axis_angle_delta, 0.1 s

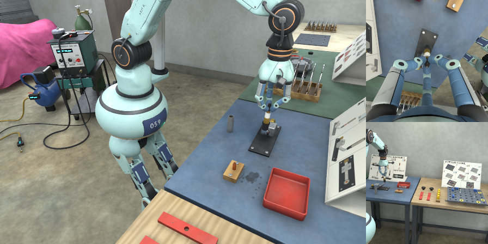R 521 57 164, 0 -1 -100, -100 6 0, 5, tips 0 -10 146, 10 5 146, -9 5 146. Base. Camera 701 -571 518, -54 64 -55, 78 62 -4

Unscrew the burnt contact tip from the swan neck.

position: -0.1 0.0 0.1; rotation: 0.00 0.00 -1.00 4.8; gripper: 0.7; thumb: 0.0 -0.2 0.0; index: 0.2 0.2 0.0; middle: -0.2 0.2 0.0
base: 0.0 0.0 0.0
